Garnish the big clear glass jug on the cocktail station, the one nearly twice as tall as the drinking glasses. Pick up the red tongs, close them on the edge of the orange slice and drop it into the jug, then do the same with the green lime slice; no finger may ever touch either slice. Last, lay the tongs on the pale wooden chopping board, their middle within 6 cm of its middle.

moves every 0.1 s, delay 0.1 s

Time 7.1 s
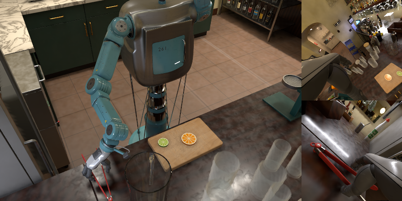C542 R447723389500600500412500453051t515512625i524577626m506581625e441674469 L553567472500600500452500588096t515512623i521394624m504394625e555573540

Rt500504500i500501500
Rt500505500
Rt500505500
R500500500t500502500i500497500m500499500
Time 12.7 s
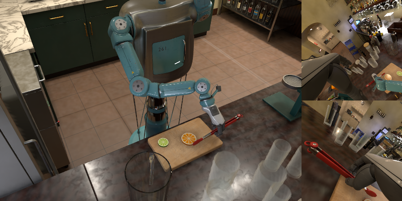C542 R575711437511599501535497406007t515536623i524557625m506559623e489677474 L553567472500600500452500588096t515512623i521394624m504394625e555573539

R488502523
R487500524
R487500524
R487501523
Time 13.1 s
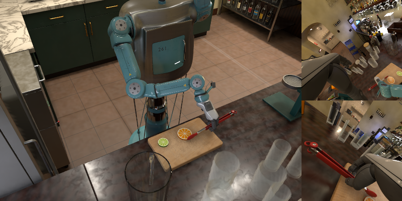C542 R570712447511599501535497406007t515536623i524557625m506559623e485682476 L553567472500600500452500588096t515512623i521394624m504394625e555573540

R489501521e490507503
R491500518499500500500e492505502
R495496510496500499500e494503501
R499491504493500497500
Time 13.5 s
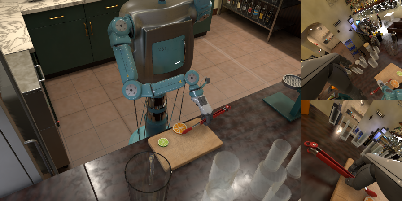C542 R565713455512599499535495407007t515536623i524557625m506559623e480685478 L553567472500600500452500588096t515512623i521394624m504394625e555573539

R500486500489501495500
R499484501486501494500
R496490507484500493500
R493498514483500492500
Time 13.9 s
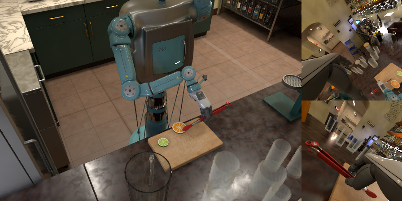C542 R565707455519596482533476409007t515536623i524557625m506559623e478686478 L553567472500600500452500588096t515512623i521394624m504394625e555573539

R491503518482501492500
R491504519482501492500e484511510
R490505519482500492500e485510509
R490505518483500492500e486510511
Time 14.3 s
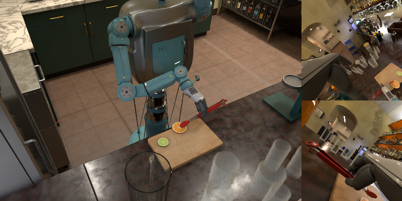C542 R562707461530586458528450418007t515536623i524557625m506559623e471691482 L553567472500600500452500588096t515512623i521394624m504394625e555573539

R490505519483500492500e489510512
R490505518482501493500e491509512
R490505518482501493500e494508512
R491504518482501492500e496507511
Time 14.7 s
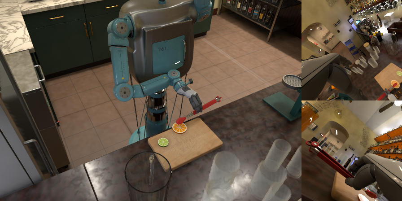C542 R558709468539568438521428434007t515535623i524557625m506558623e466695487 L553567472500600500452500588096t515512623i521394624m504394625e555573539

R492505517483500492500
R492504515485500493500
R494503512488500495500
R496502508492500496500
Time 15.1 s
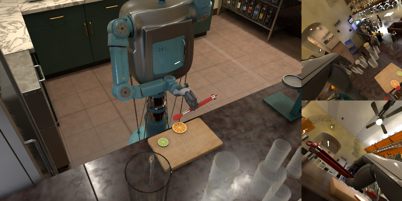C542 R554710475545547424512413452007t515535623i524556625m506558623e464698491 L553567472500600500452500588096t515512623i521394624m504394625e555573539

R498501504496500498500
hold
hold
R500500500
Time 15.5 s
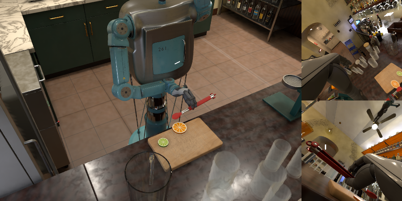C542 R554710476546542422510410457007t515535623i524556625m506558623e464699493 L553567472500600500452500588096t515512623i521394624m504394625e555573539

R499501501t502509498i499495499m500497498
R497502504498500499500t501503499i500498499m500499499
R495504508495501498500t500499500i500501500m500501500
R495505510494501498500i500502500m500502501
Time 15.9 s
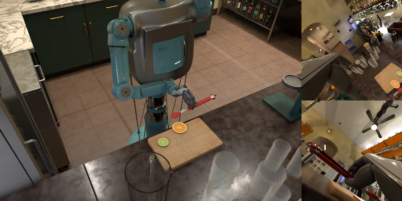C542 R553711477547540421509409459009t516534624i524557625m507558622e464699493 L553567472500600500452500588096t515512623i521394624m504394625e555573539

R496505509495500498500t500500499m500502500
R496505508495500497500t500502499i500501500m500502500
R496505507495500497500t500499499i500506500m500505500
R496504506495500498500t500498499i500509499m500508501e497505510
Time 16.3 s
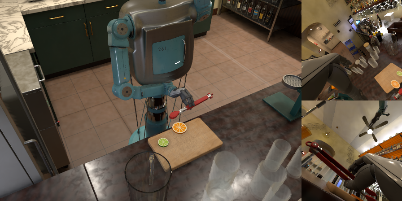C542 R551713481548532418505406467020t515527625i525561626m507563624e465700496 L553567472500600500452500588096t515512623i521394624m504394625e555573539

R497504506495500498500t500499499i499509499m499508501e496505511
R497505505495500498500t500501499i499506499m499506501
R498504504496500498500i499503500
R498504503496500499500t501507499i499499500m500498499
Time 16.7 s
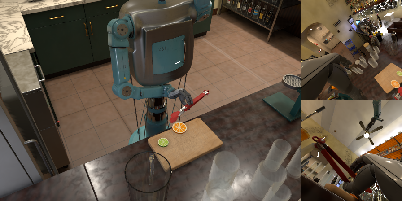C542 R550715483548524416502404474037t515521624i524572625m506574625e464702500 L553567472500600500452500588096t515512623i521394624m504394625e555573539

R498503503497500499500t501513498i499494499m500493498e499503507
R498503502497500499500t501518497i499491499m500490498e498504509
R499503502497500499500e499503508
R499503501497500499500t500511498i500494500e501502505
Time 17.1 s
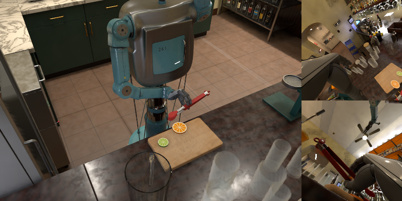C542 R549716484549520415501403478026t516528624i523569624m506569624e464703503 L553567472500600500452500588096t515512623i521394624m504394625e555573539

R500502501498500499500t500507498i500495499m500496499
R500501500499500499500t499503499i500498500m500498500
R500501501499500499500t499501500m500500501
Rt499500501i500501501
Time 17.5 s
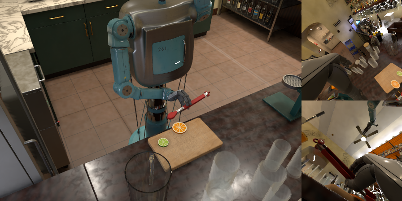C542 R549717484549516414499402481019t515532623i523565625m506566624e464704504 L553567472500600500452500588096t515512623i521394624m504394625e555573539

R500500500499500500500t499500500m500501500
R499500500i501500500
Rt500502500
R500500500i500500499m500499500
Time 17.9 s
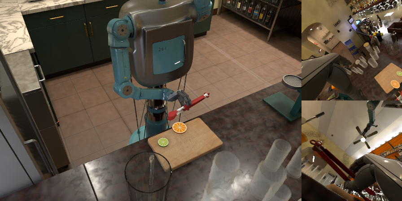C542 R549717484549515414499402482027t514526624i524567625m506569625e465704504 L553567472500600500452500588096t515512623i521394624m504394625e555573539

hold
Rt501504499
Rm500499500
R500500499500501500500i500500501
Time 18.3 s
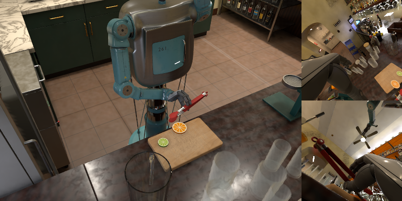C542 R549717484549515414499402482029t514524625i524568625m506569625e465704504 L553567472500600500452500588096t515512623i521394624m504394625e555573539

R504499495500503500500
R508499490501505501500
R510499486501507501500
R510499486501507500500
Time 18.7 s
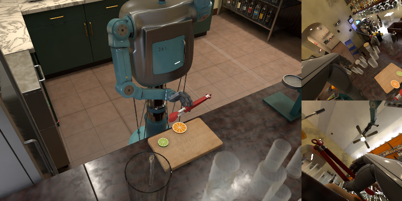C542 R551717481544516412498402481030t515524625i524569626m506570626e467704505 L553567472500600500452500588096t515512623i521394624m504394625e555573539

R508501487
R507503488500502500500
R506504489
R505504490
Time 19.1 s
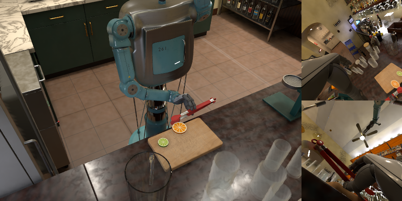C542 R554717476539516409497402481030t515524625i524569626m506570626e472703506 L553567472500600500452500588096t515512623i521394624m504394625e555573539

R503502494
hold
hold
R500500500
hold
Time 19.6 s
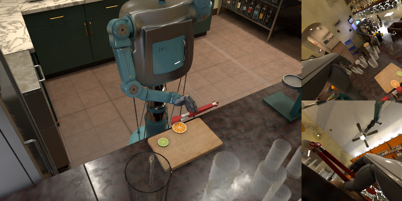C542 R555718474539516409497402481030t514524625i524569626m506570626e474703505 L553567472500600500452500588096t515512623i521394624m504394625e555573539

R500500500500498500500
R499500500500496499500
R498499500499494499500
R498499500499493499500
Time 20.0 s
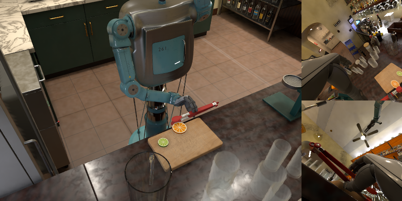C542 R555718474542516411497402481030t514524625i524569626m506570626e473703504 L553567472500600500452500588096t515512623i521394624m504394625e555573539

R499499499499494498500
R499500499499496498500
hold
R500500500500499500500
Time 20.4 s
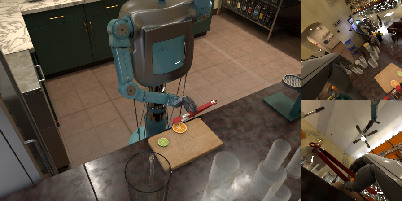C542 R555718474549514414497402482030t514524625i524569626m506570626e470702502 L553567472500600500452500588096t515512623i521394624m504394625e555573539

R500500500
hold
Rt501505499i500498499
Rt501511498i500495499m500495499
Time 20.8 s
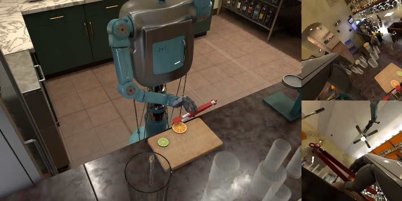C542 R555718474550514415497402482030t514524625i524569626m506570626e470702501 L553567472500600500452500588096t515512623i521394624m504394625e555573539

R500501500t502517496i499493498m500493497
R501502499t502520495i499492498m500491497
R501502499t501515495i499493498
R501502499t501511497i499493498m500494498
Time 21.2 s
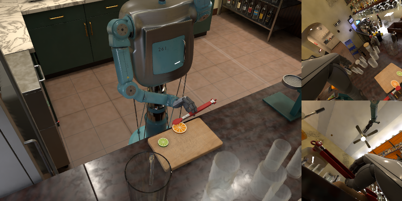C542 R555719473550514414497402482014t515535623i523563624m506564624e470702502 L553567472500600500452500588096t515512623i521394624m504394625e555573539

Rm500494498
R500501499
R500502499t502512497
Rt502513496i500495499
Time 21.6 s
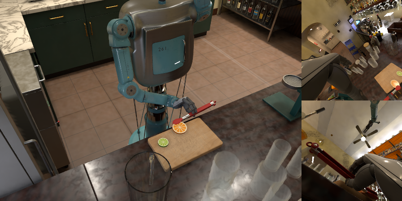C542 R555719473550514414497402482013t514534623i523561624m506562623e471702502 L553567472500600500452500588096t515512623i521394624m504394625e555573539

Rm500495499
hold
R500498501
R500493501t502514496i499495499m499494498
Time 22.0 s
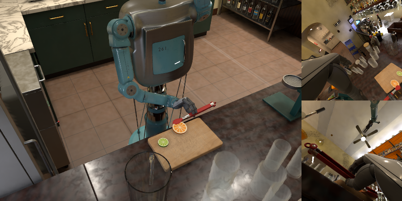C542 R555719473550514414497402482012t514534624i524560624m507563624e471702502 L553567472500600500452500588096t515512623i521394624m504394625e555573539

R499487502
R498480502
R498477503
R499479502499500500500
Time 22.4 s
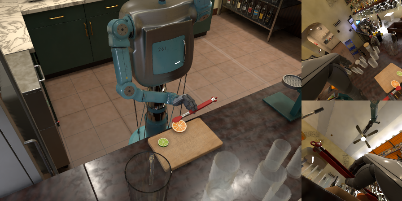C542 R555713474550514415497402482012t515535624i524561625m506562624e468702500 L553567472500600500452500588096t515512623i521394624m504394625e555573539

R499485502
R499491501i499493497
hold
hold
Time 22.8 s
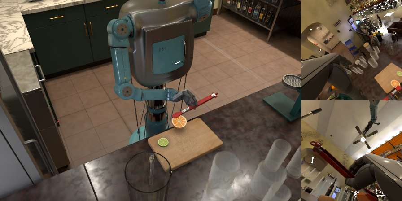C542 R554708475550514414497402483012t515534624i524561624m506562624e466701498 L553567472500600500452500588096t515512623i521394624m504394625e555573539

hold
R498492493501500499500
R494484484502500499500e490493484
R490474473503500499500
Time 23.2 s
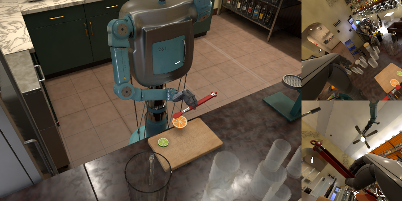C542 R554706473550514415496402482012t515534624i524561624m506562624e465701497 L553567472500600500452500588096t515512623i521394624m504394625e555573539

R487467467503499498500
R486463464504499498500
R485462462504500498500
R485461461504500498500e480479475
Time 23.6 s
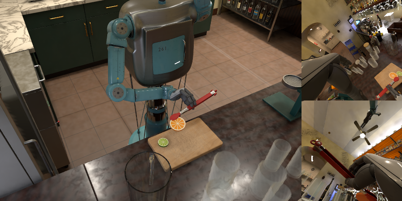C542 R548692459551518416494403476012t515534624i524561624m506562624e457695487 L553567472500600500452500588096t515512623i521394624m504394625e555573539

R485461462504500498500e481477475
R485461462504500498500
R485461462504500498500
R485461462503500498500
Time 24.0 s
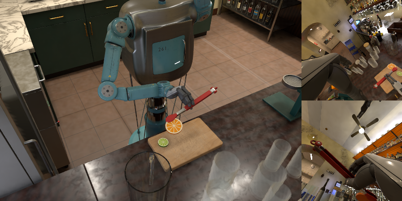C542 R542676442552522417492405470012t515534624i524561624m506562624e448686477 L553567472500600500452500588096t515512623i521394624m504394625e555573539

R486461462503500497500
R486461462504499497500e484473483
R485461462504499498500e484471484
R484461461504500498500e486471486
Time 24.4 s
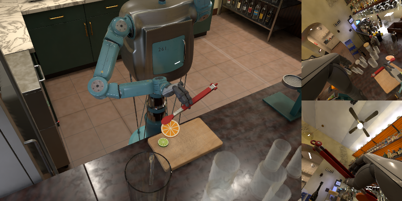C542 R537659426553525419489407464012t515534624i524561624m506562624e441676470 L553567472500600500452500588096t515512623i521394624m504394625e555573539

R485461462504500498500
R485462461504500498500t500514495i499494499m500495499
R484464460504500498500
R483468457505500498500
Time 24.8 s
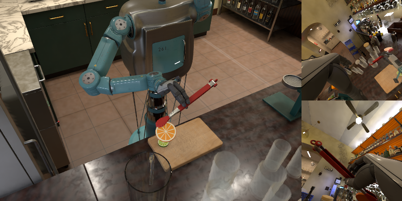C542 R530644409554528421487410459012t515535624i524561625m506562624e436664465 L553567472500600500452500588096t515512623i521394624m504394625e555573539

R482473454505500498500e493477493
R481480451505500497500e495480495
R480487450506500497500e498485496
R481495451506500497500e501490496
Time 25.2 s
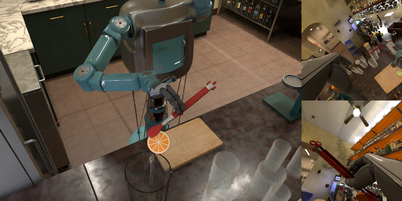C542 R523633389556532424483414451012t514535624i524561625m506562625e433655462 L553567472500600500452500588096t515512623i521394624m504394625e555573539

R482501454505500498500
R486504464504500499500
R490504475502500499500
R495503487501500499500
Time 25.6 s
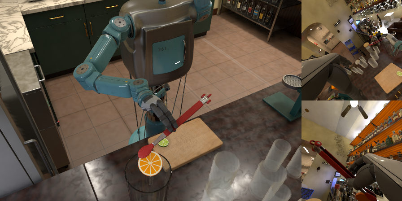C542 R516633372557536426481418445012t514535624i524561625m506562625e434652461 L553567472500600500452500588096t515512623i521394624m504394625e555573539

R499502496
hold
hold
hold
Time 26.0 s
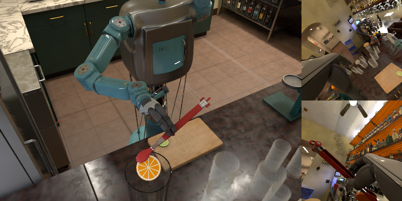C542 R516634370558536427481419445012t514535624i524561625m506562625e435652460 L553567472500600500452500588096t515512623i521394624m504394625e555573539

hold
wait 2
R500507502t500507498i500497499m500497499
R500515504t499500500i500499500m500499500
R500522506t500499500i500501500m500501500
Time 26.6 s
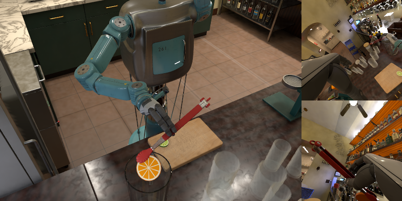C542 R516635370557536427481419445012t514535624i524561625m506562625e435653460 L553567472500600500452500588096t515512623i521394624m504394625e555573539

R500524507t500499500i500502500m500502500
R501521506t501501499i500503499m500502499e497508504
R501516504t501502499i500502500m500501499
R500508502
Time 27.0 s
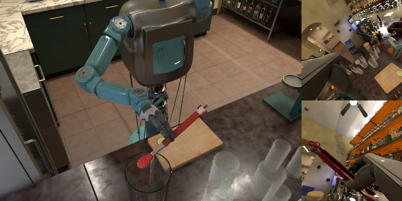C542 R516644373557536427481419445023t514528625i524564625m506566625e434657463 L553567472500600500452500588096t515512623i521394624m504394625e555573539

R500503501t501505498
hold
Rt501507498i499499499
Ri499498499
